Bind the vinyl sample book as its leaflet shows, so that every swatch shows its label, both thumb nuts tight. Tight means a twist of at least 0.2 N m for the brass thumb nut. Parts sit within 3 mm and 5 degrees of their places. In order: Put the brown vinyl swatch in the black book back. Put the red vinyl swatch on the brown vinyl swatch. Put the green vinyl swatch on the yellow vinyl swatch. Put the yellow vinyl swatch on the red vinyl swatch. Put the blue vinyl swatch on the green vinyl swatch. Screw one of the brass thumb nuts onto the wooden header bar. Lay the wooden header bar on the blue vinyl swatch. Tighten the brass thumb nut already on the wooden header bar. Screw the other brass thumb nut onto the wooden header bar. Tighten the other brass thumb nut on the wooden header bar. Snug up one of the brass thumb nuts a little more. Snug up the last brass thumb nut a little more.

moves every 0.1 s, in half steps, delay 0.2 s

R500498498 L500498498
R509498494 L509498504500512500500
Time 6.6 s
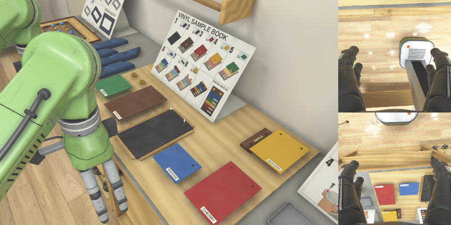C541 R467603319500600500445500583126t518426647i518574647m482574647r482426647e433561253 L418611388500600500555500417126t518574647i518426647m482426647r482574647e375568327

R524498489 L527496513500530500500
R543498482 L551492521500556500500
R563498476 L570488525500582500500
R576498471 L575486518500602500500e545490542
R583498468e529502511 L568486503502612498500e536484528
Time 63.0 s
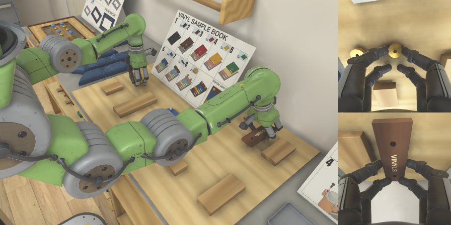C541 R582645402533591524441500581039t518472646i518527646m482515643r482486643e497597343 L468657481500600500549500413021t518519647i518482647m482487645r482513646e418593422

R404484518500554500500t500516495i500478493m500493497r500507497
R390496521500562500500t500518494i500475492m500491496r500509496
R388500519500566500500t500519493i500473490m500491496r500508496
R390502519498566502500t500521493i500471489m500492497r500507497
R390502521498566502500t500520493i500472490m500495498r500505498
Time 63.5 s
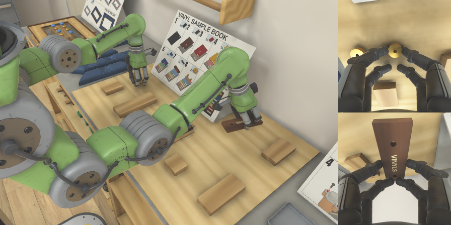C541 R561640406540591509479500598038t518473646i518527646m482507640r482493640e482603346 L468657481500600500549500413021t518519647i518482647m482487645r482513646e418593422

R388502521498566502500t500518494i500473491r500504499
R388500519500566500500i500474491m500497499r500503499
R390498519500564500500
R390500519498564500500t500516495i500476492m500498499r500502499
R396504518498562502500m500499499
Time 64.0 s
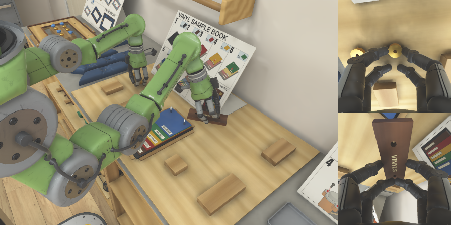C541 R533640410538591486536499593038t518473646i518527646m482506640r482493640e471601354 L468657481500600500549500413021t518519647i518482647m482487645r482513646e418593422

R405510516500558502500r500501499
R421514511500548502500i500477492
R440514507498536500500e488480523
R462508503500522500500t500517495i500476492m500498499r500502499e494482513 Le502506502
R482502499500510502500
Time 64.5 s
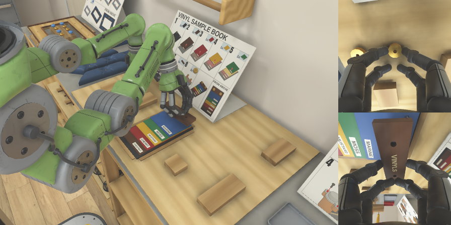C541 R509642414527591469576500565038t518473646i518527646m482507640r482493640e465596362 L468657481500600500549500413021t518519647i518482647m482487645r482513646e418593422

Rt500512497i500483495m500504502r500496502
Rt500507498i500490498m500511504r500490504
hold
R500498498m500507502
R502498498t500509498i500487497m500501500r500499500
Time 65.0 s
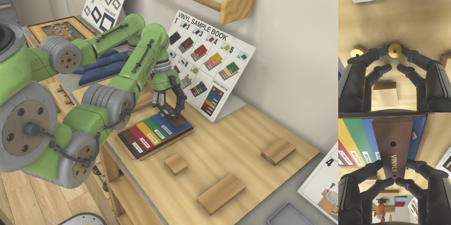C541 R505643415524591467580500560039t518472646i518528646m482513643r482487643e465594363 L468657481500600500549500413021t518519647i518482647m482487645r482513646e418594422

R507498503t500510497i500485496m500497499r500503499
R514498508m500496499
R521498512500500502500t500514496i500482495m500494498r500506498
R523500514t500513497m500495499
R521500512500500502500t500514497i500480495m500495499r500505499
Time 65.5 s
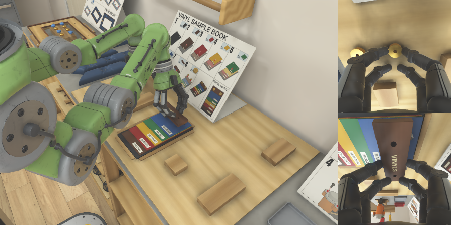C541 R507643416524591467580501560039t518473646i518528646m482514643r482486643e467593365 L468657481500600500549500413021t518519647i518482647m482487645r482513646e418594422

R516498509t500516495i500477493m500495498r500505498
R511498504t500514497i500480495m500499500r500501500
R506498501t500510497i500485496m500504502r500495502
R504500499t500509498i500486497m500507503r500493503
R502500498i500487497r500494502
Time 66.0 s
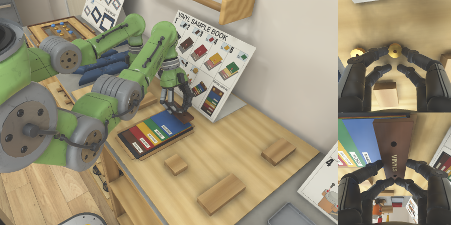C541 R512643419523591466580502560038t518473646i518528647m482508641r482492641e470592368 L468657481500600500549500413021t518519647i518482647m482487645r482513646e418594422

R499504496t500508498m500504501r500496501
R497506496i500488497
R498508498
R500506498
Rt500509498i500486497r500501500
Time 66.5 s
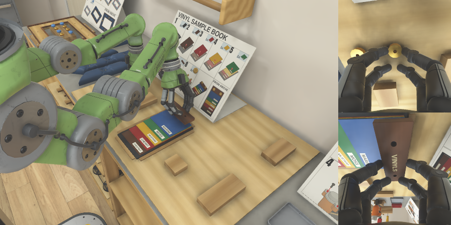C541 R512645420523591467580502560039t518473647i518528647m482515644r482485644e470593368 L468657481500600500549500413021t518519647i518482647m482487645r482513646e418594422

R499500496
hold
hold
hold
hold
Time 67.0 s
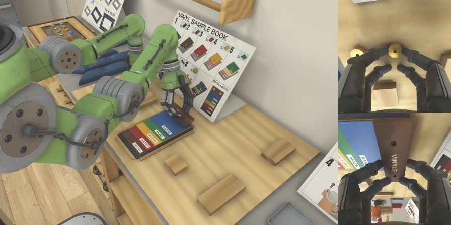C541 R512646420523592467580502560039t518473647i518528647m482515644r482485644e470593368 L468657481500600500549500413021t518519647i518482647m482487645r482513646e418594422

hold
R501496494
hold
hold
R497498496500500502500i500488497r500499500
hold
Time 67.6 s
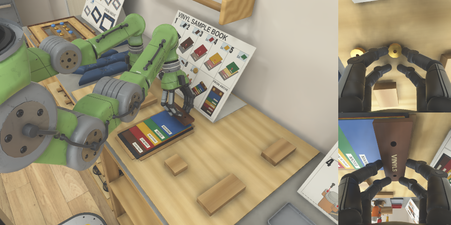C541 R512645419523592467580502560039t518473647i518528647m482515644r482486644e470593368 L468657481500600500549500413021t518519647i518482647m482487645r482513646e418594422

R499504496
R499512496
R499518496
R500518498
R500514498
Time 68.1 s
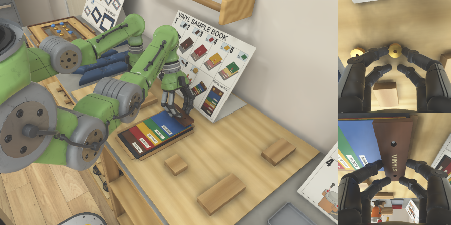C541 R512647419522592467580503560039t518473647i518528647m482515644r482485644e470594368 L468657481500600500549500413021t518519647i518482647m482487645r482513646e418594422

R500506498
hold
hold
Rt500507498i500490498
Rt500502499i500497499
Rt500499500i500501500
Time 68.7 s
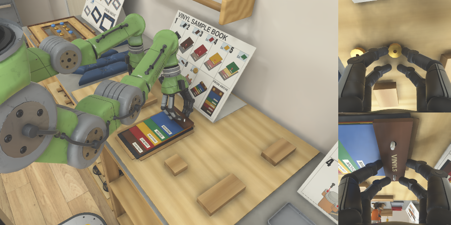C541 R512650419522592467580502560041t518472647i518528647m482515644r482485644e470595368 L468657481500600500549500413021t518519647i518482647m482487645r482513646e418594422

Rt500499500i500501500m500502500r500498500
Rt500498500i500502500m500503500r500497500
Rt500498500i500502500m500504500r500496500 L499496496
Rt500495500i500505500m500508501r500492501 L499478496
R499496496t500490500i500510500m500517502r500483502 L500458498
R499480496t500486499i500514499m500522502r500478502 L500438498
R500464492t500491500i500510500m500518502r500482502 L502432491
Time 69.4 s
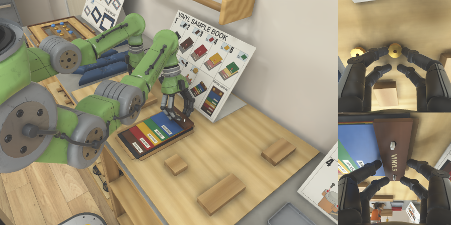C541 R512650419522592467580502560047t518469647i518531647m482519644r482480644e470595368 L468656481500600500549500413021t518519647i518482647m482487645r482513646e418593422

R505456475504500501500t500496500i500505500m500511501 L516442466i501506498
R513458453507500505500i500501500m500505500r500495500 L531464439
R527470426510500508500 L545482414500498500500
R535482406512500510500 L553492402500496500500e513512461
R537492395514500511500 L556498398498496500500i501506498
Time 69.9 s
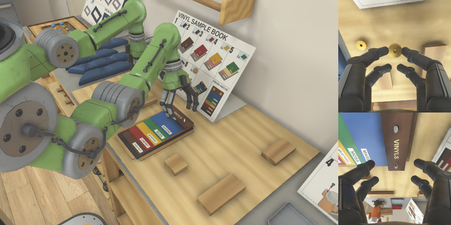C541 R513642415521593470580502560071t518457647i518543647m482542647r482458647e470594363 L471643475500600500549500413021t518519647i518482647m482487645r482513646e418587419

R537492393516500511500 L556498398498496500500i501506498m500501500
R535494396514500511500 L554500398t500496499i501506498e518510464
R535494396514502511500 L554498400500496500500e522512465
R537494395514502511500 L554500400e524504467
R537492397514500511500e503504461 L556496400e525494469
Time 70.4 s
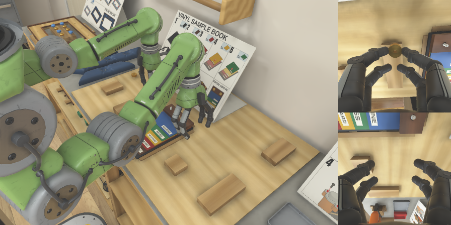C541 R522639391512598484579500561071t518457647i518543647m482543646r482457646e471601341 L486642450500600500552500414021t518519647i518482647m482488645r482513646e421589408

R534494402512500512500 L554500398498498498500i501505499m500499500
R530496411512500510500 L554502400498496498500t500497499i501504499r500501500
R523496430510500508500 L549506407i501504499m500498500
R515496452507500505500 L543510418500496500500
R505498475 L533512437i501505498
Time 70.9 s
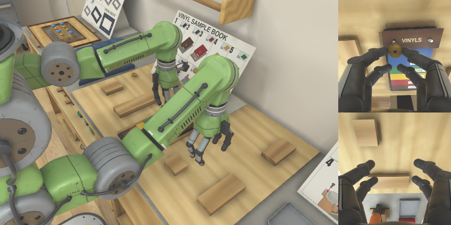C541 R531638366503600497580500561071t518457647i518543647m482543646r482457646e472603325 L500642424500600500554500416021t518519647i518482647m482487645r482513646e428588399

R500498492 L524510455t500496499i501506498m500501500r500499500
L510506478t500495498m500502499r500498499
Lt500494498i501508498m500504499r500497499
L498498500m500503499
hold
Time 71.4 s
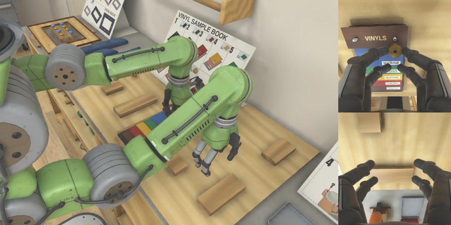C541 R534638360500600500580500561071t518457647i518543647m482543646r482457646e472603322 L509645409499600500555501417020t518519647i518482647m482487645r482512645e433587394

Li501508497
Li501507497m500499500
Lt500496499i501506498m500499501r500501501
R496498503 L496500503i501506498m500498501
Re493462497 Li501506498m500499501r500501500
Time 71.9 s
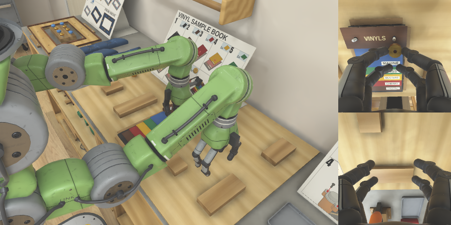C541 R533638360500600500580500561071t518457647i518543647m482543646r482457646e472603322 L509645409500600500555500417020t518519647i518482646m482489644r482511645e433587394

hold
Lt500496499i501505499m500499500r500501500
Li501505499
L500498502i501504499m500499500r500502501
L505498507t500497499i501505499
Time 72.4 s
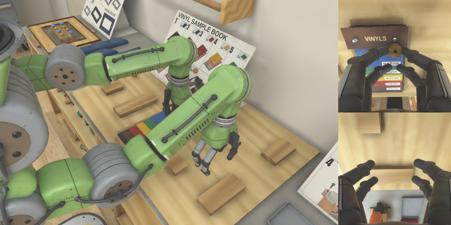C541 R533638360500600500580500561071t518457647i518543647m482543646r482457646e472603322 L509645409500600500555500417021t518519647i518482647m482488645r482512645e433587394

L510498510i501505498m500499500
L512498510
L510498508i501504499
L505498505500500498500i501505499
Lt500496498i501506498m500501500r500499499
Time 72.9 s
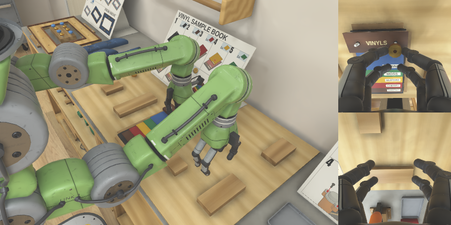C541 R533638360500600500580500561071t518457647i518543647m482543646r482457646e472603322 L511645411499600500555500417021t518519647i518482647m482487645r482514646e436586396

L498502500t500496499i501506498
L498502500i501506498
L498504500t500494498i501508497m500503499r500498499
L498506500i501508497
L498508498t500495498i501507498m500501500r500499500
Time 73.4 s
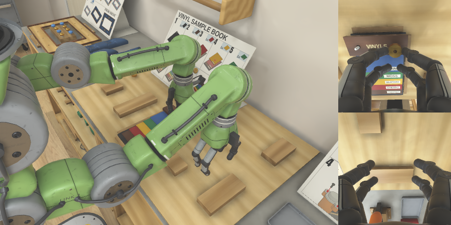C541 R533638360500600500580500561071t518457647i518543647m482543646r482457646e472603322 L512646412500600500555500417021t518519647i518482647m482487645r482512645e436587396

L498506498i501507498
Li501507498
Li501507498
L498498500i501507498
Li501506498
